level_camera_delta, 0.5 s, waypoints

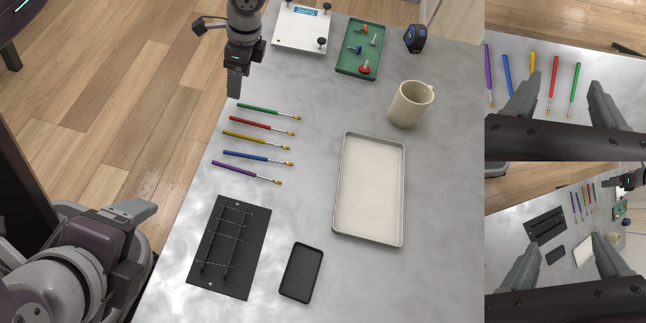R -90 456 213, 22 71 66, 26 -70 67, 70. L 42 655 691, 0 100 1, 27 -1 96, 65. Camera 762, 6 81 59, 100 -8 0

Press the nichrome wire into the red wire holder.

R500500500 L499477509500500501505
